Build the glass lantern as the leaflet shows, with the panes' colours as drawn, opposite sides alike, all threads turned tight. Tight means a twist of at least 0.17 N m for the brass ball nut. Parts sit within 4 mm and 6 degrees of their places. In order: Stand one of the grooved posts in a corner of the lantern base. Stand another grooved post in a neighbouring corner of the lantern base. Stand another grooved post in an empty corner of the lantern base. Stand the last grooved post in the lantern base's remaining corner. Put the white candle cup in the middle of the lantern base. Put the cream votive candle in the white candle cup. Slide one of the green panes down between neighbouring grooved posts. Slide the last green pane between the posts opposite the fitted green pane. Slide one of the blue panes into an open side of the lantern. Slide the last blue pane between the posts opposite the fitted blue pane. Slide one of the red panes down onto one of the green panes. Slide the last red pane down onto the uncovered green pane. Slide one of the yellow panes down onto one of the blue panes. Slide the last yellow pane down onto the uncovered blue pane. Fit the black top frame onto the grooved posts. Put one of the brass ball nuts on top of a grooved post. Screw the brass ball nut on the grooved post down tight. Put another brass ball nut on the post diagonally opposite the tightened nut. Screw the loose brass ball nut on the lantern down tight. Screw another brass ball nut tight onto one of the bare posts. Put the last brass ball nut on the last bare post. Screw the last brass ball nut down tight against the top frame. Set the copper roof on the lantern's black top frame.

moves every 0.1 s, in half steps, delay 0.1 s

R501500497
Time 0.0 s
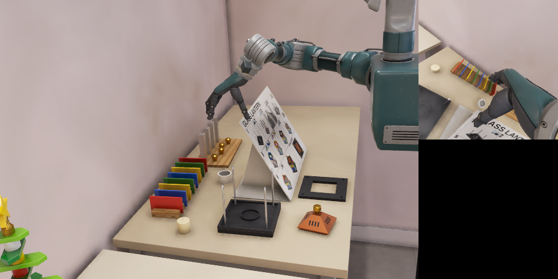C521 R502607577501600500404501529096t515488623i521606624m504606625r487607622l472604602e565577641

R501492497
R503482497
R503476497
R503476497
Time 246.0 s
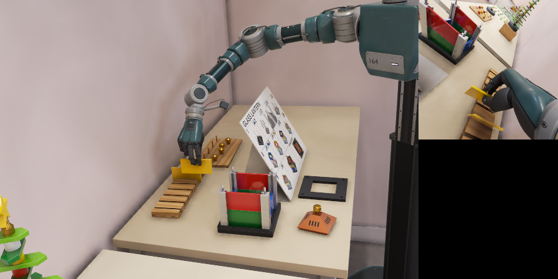C521 R474650596500600500476500403002t515537624i524553626m506555625r490543556l478542551e534565668

R510436476496514503500
R512428459496524503500
R513436448496530503500e491444491
R515452440496532503500
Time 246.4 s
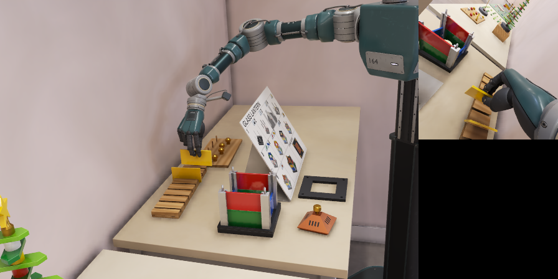C521 R475639591498600498466498406002t515537624i524553626m506555625r490543556l478542551e534559670

R516460439495534504500
R518470440495532504500
R520476440494530503500e491490475
R520482440495530504500e490522477
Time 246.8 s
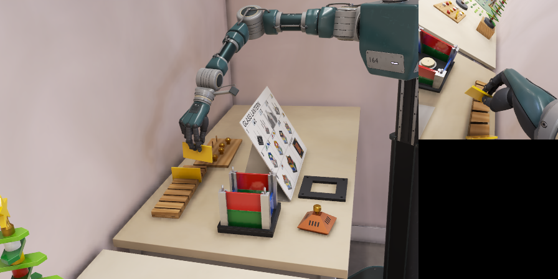C521 R478630577494600496443493418002t515537624i524553626m506555625r490543556l478542551e531548663

R519482442495532504500e491534479
R525476430496540507500
R541474413496548507500
R556470405494554511500
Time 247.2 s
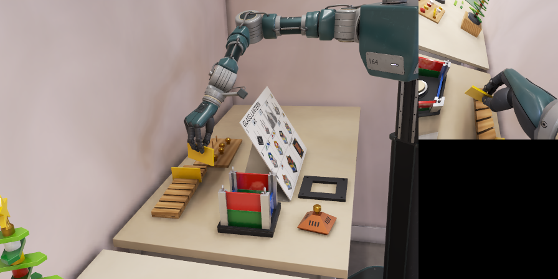C521 R481627566490599495427489433002t515537624i524553626m506555625r490543556l478542551e529552659

R569470412496554512500
R584470426498556512500e486504389
R598472438501558512500e493498375
R609474447502558510500e504500362
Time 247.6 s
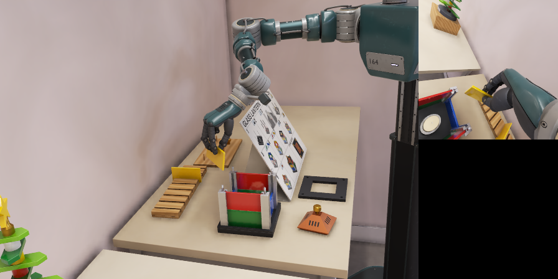C521 R497620546479598498406480471002t515537624i524553626m506555625r490543556l478542551e525555631

R616478455503560511500e517504355
R610492463506554510500e528512364
R597508470505544507500e534506378
R575528478504532505500e535500403
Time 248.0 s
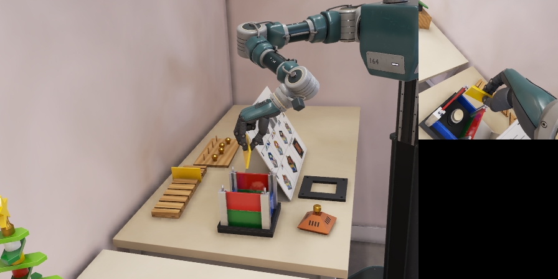C521 R517616537473596507404473506002t515537624i524553626m506555625r490543556l478542551e528556609

R553544485505524503500e534500423
R532546490504516502500i498494497m500497499e527502444
R518546496502508501500e518514466
R507530499
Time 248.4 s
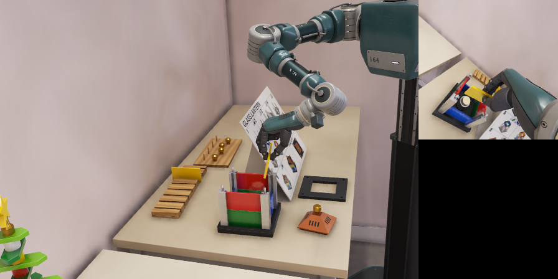C521 R529626534472595515408469524002t515537624i523553626m506555625r490543556l478542551e536558591

hold
hold
hold
hold
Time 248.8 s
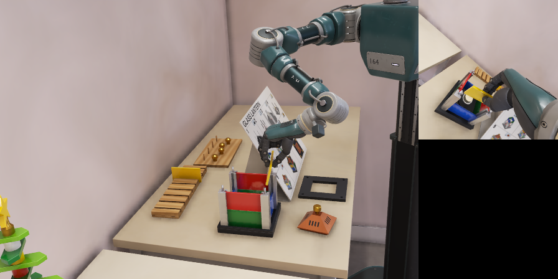C521 R529628534473595515408470524002t515537624i523553625m506555626r490543556l478542551e536558591

hold
hold
R502500501
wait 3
R503510499501506507500
R504522502502510514500t502510497i499494498m499495498
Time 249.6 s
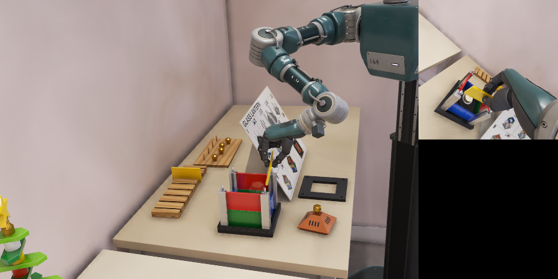C521 R529628534472595515408469524002t515537624i523553625m506555626r490543556l478542551e536559590

R504526500502508513500
R504522500501504507500
R502514501
R502508501
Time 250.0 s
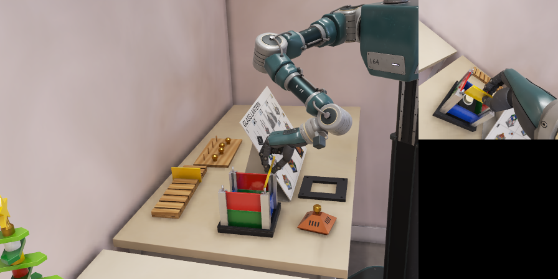C521 R529633534466592517412462528002t515537624i524554626m506555626r490543556l478542551e538564587

R504504500500498500500
R509504500
R510502498500496500500
R506502497500494500500
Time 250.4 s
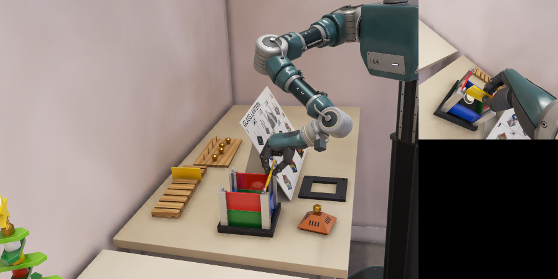C521 R529635534466592517412462528002t515537624i524553625m506555626r490543556l478542551e539564587

R501504498497496501500
R498504499495498502500
R500504500495500502500
R500504500495500502500
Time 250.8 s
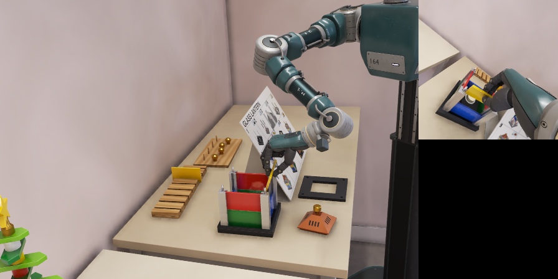C521 R529635534465593514411462526002t515537624i524553626m506554625r490543556l478542551e538564588

R502504501494502499500
R502504501496506495500
R499504502496508491500
R496502503494508486500
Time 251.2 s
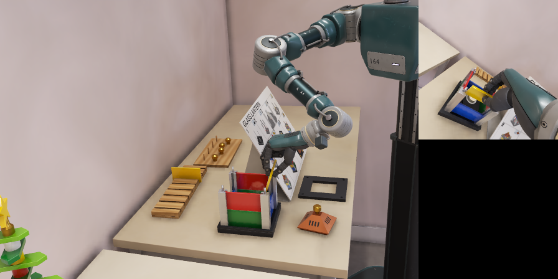C521 R529635534467594511411465530002t515537624i524553626m506554625r490543556l478542551e537565589

R490504506491504477500
R486504509488500471500e475492548
R484500510488498471500e475486548
R487500507491496475500
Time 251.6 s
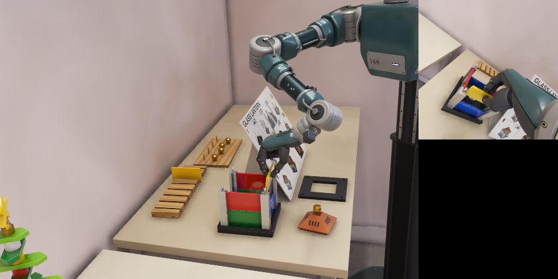C521 R527636535483598505408483534002t515537624i524553625m506555626r490543556l478542551e533564598

R494500503495498484500
R500502500
R503502499
hold
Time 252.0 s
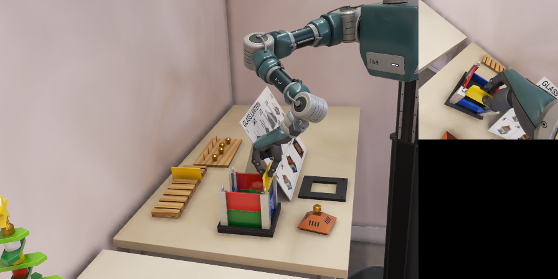C521 R526637535493600502406493533002t515537624i524553626m506555626r490543556l478542551e531564601

hold
R502508501
R503522499
R503536499
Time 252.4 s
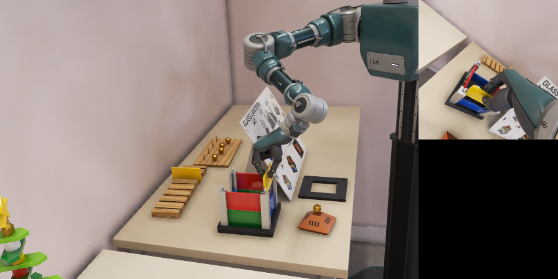C521 R526638536493600502406493533002t515537624i524553626m506555626r490543556l478542551e532565601

R503542499
R502536501i499495499
R500526500
R500518500
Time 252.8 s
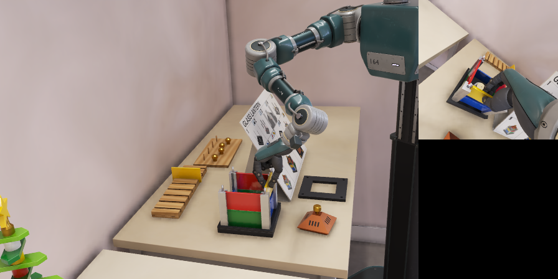C521 R526646535493600502406493533002t515537624i524553626m506554625r490543556l478542551e533569600

R500514500
hold
R502504501
hold
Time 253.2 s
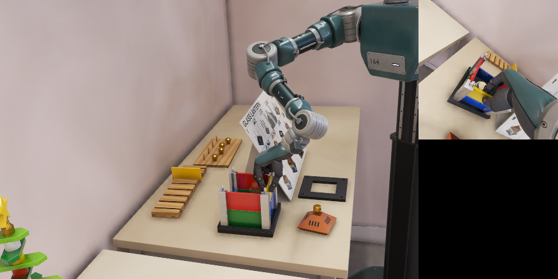C521 R526648535493600502406493533002t515537624i524553626m506554625r490543556l478542551e533571600

hold
Rt501505499i500498499m500498499
Rt501500500i500499500m500499500
Rt500499500i500501500m500501500
R502504501t500499500i500502500m500502500
Rt500499500i500503500m500503500
Rt500498499i500504500m500504500
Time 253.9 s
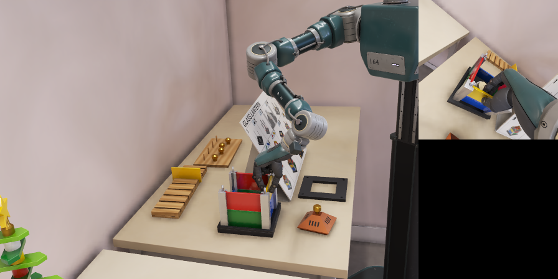C521 R526649535493600502406493533006t515534625i524554626m506555625r490543556l478542551e533571600

Rt500493499i499511500m500508500r500498504l500499503
Ri500509500r500499504
Rt500496500r500498507l501498505
Rt501501500r500500504l501499503
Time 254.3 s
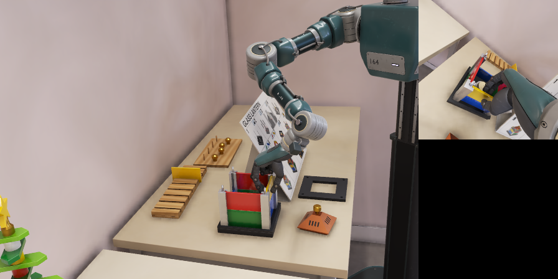C521 R526649536493600502406493533021t514528624i524564626m506563625r490542559l478541554e533571600

Ri500500499r500501503l500500503
Rr500500502l500500502
Rr500500502
Rl501500501
Rr500499501l501500501
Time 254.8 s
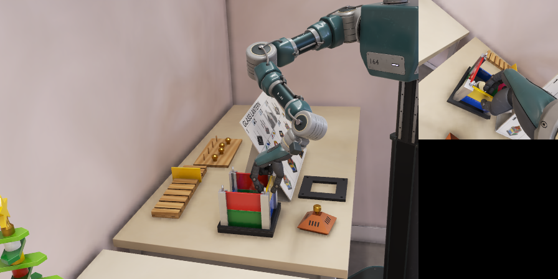C521 R526649535493600502406493533020t515529624i524564625m506564625r490541565l478540558e533571600

R503490499r500499501
R503474499l500499501e495482504
R503454499i500499500e493468505
R503438499500498500500t500503499m500498499e490464511
R494438503500496500500t500501500m501498500e488462514
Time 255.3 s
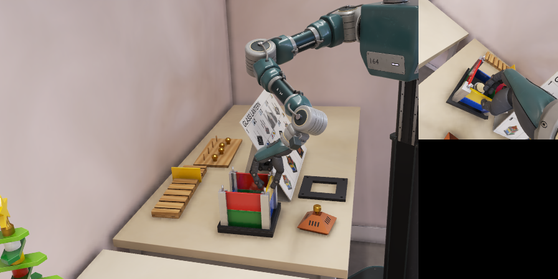C521 R526642535493600502406493533020t515529624i524564625m506564625r490540566l478539559e532566601

R476446512500494500500i500501500m501500500
R452460522501486498500t500504500i500498500m500498500r500500499l501500499
R426470534501472498500t500500501i500499500m500499500r500500501l501500500
R405480543498458499500t500501500i499500500r500500501
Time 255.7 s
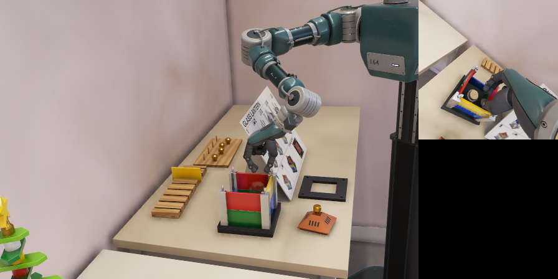C521 R518632539494600502403494525015t515532624i524563625m506562625r490540565l479539559e528558611

R391488549498446499500t500505499i500498500m500497499r500500499l500500499e481472610
R390496555501440498500t500501500i500501500m500499500r501500500l500500501e489474612
R395498558501440498500t500504499i500498499m500498499r500500499l500500499e497482614
R404500567498440499500t500497501i500500501m500502501r500500501l500500501e504492608
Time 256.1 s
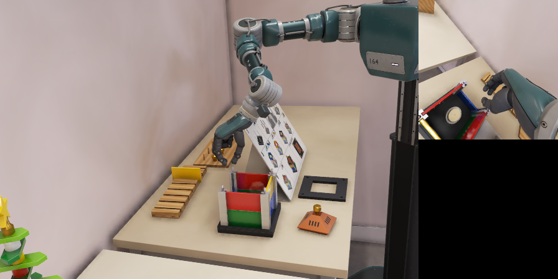C521 R495630550496600500401496486012t515534624i523562625m506560625r491540565l479539559e525553635

R414500577498442499500i500499501
R428502586500444500500
R442502589501446498500
R455502587501452498500
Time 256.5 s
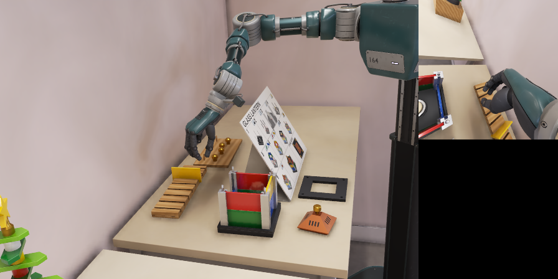C521 R477631567498600499416498446014t515532624i523561626m506561625r490540566l479539560e528551655

R466498577500458500500
R475500573500462500500
R480502573502462501500
R482506578502460501500
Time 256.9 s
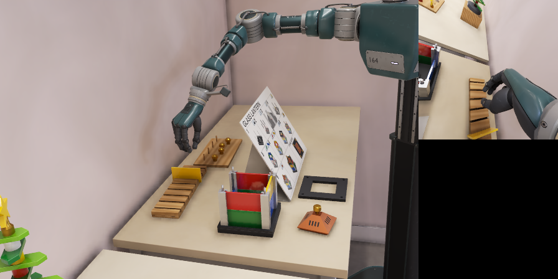C521 R470631584500600499436499424014t515532624i523561626m506561625r490540566l479539560e532553666

R484510582502458501500e522552541
R485518580502458501500e517556527
R487530577500462500500e511546513
R488540562500470500500
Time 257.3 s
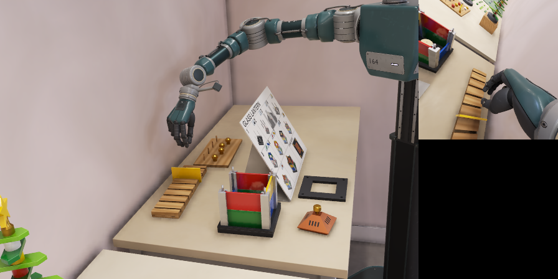C521 R466634601500600500461500408014t515532624i523561626m506561625r490540566l479539560e536562672

R492552545502478501500
R497552528502484501500
R500546513
R503528504502496501500
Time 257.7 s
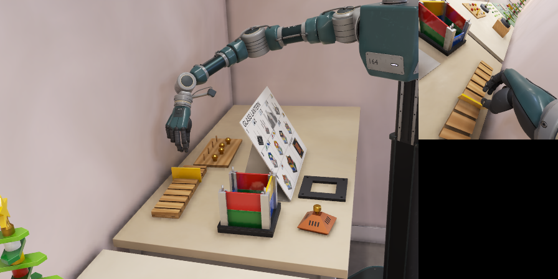C521 R464644610500600500474500403014t515532624i523561626m506561625r490540566l479539560e535568670

hold
hold
hold
hold
hold
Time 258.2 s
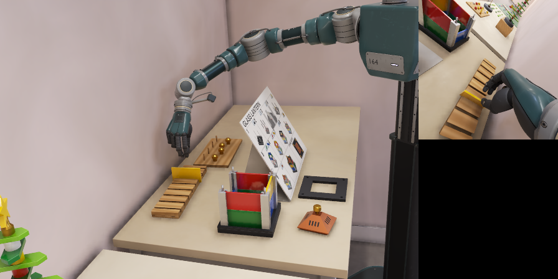C521 R464648610500600501476501403014t515532624i523561626m506561625r490540566l479539560e535570669

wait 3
R505518496
R505540496498502499500
R505560496
R505566496
